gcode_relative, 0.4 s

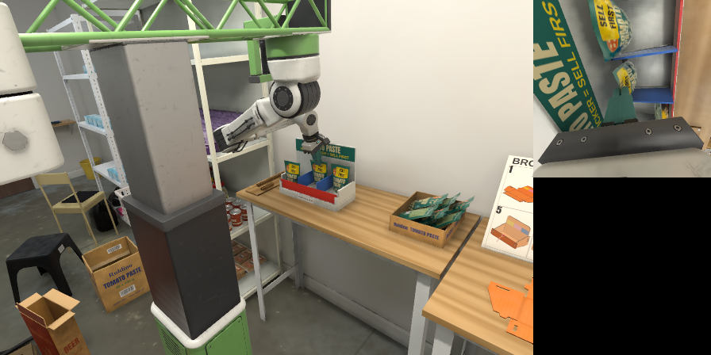R 713 191 160, 32 -2 -95, -95 5 -32, 2. Base. Camera -354 -544 631, 65 66 -38, 68 -73 -9

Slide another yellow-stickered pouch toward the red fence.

G91 G1 X-37.6 Y2.4 Z3.6 A0.7 B11.7 C0.1 S4.4
